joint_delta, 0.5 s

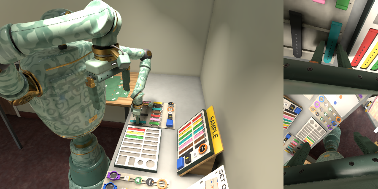R joints 142 22 -117 73 -89 122 -173, 463 -158 583, 3 0 -100, -10 -99 0, 110. L joints 60 69 -116 124 59 -65 116, 223 311 29, 0 0 -100, 40 -92 0, 31. Torso joints 472. Base. Camera 790 -491 885, -46 70 -55, 83 55 -1

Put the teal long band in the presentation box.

L499499500498500502499487 B500500500
